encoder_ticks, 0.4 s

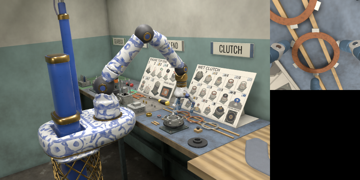R joints 34 37 26 107 -24 42 -122, 496 -106 34, -1 0 -100, -61 79 0, 90, tips 0 -54 146, 46 27 147, -46 26 147. Torso joints 514. Base. Camera -453 -1221 580, 48 84 -27, 86 -51 -8
2437,2465,2349,3268,1776,2525,664,90,0,-54,146,46,27,147,-46,26,147,514,0,0,2048

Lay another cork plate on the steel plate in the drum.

2429,2479,2342,3271,1765,2508,670,91,0,-53,146,46,26,147,-46,26,147,514,0,0,2048
